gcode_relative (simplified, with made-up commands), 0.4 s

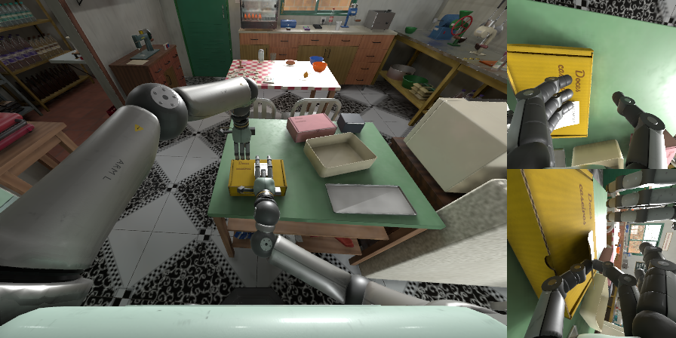R 576 -39 112, 93 0 -37, 37 0 93, 0, tips 0 -7 144, 23 77 145, 0 6 146, -23 77 145. L 701 45 135, 8 -1 -100, 100 -1 8, 61, tips 0 42 145, 23 -37 147, 0 -36 147, -23 -36 147. Base. Head 0 49. Camera 133 0 660, 66 0 -75, 0 -100 0

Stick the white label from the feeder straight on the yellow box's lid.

T1 G91 G1 X0.1 Y-0.3 Z-0.1
T2 G91 G1 X-5.4 Y-63.4 Z-8.1 A0.0 B0.2 C0.4 S51.2
T2 M100 (thumb) 0.0 -4.5 -0.5
T2 M100 (index) 0.0 3.7 -0.5
T2 M100 (middle) 0.0 3.3 -0.4
T2 M100 (ring) 0.0 3.5 -0.4
